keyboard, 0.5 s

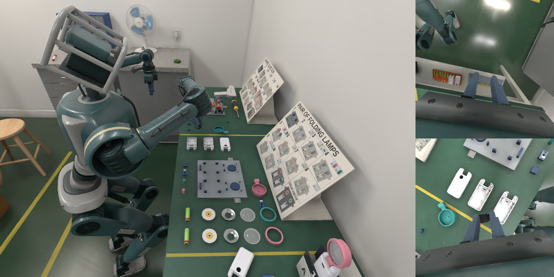R -21 602 898, 28 91 -29, -72 0 -69, 22. L -311 573 1190, 0 100 0, -4 0 100, 27. Base. Camera 695, 2 61 79, 100 -4 0

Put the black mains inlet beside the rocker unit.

R> x6 B 3 56 -3.7
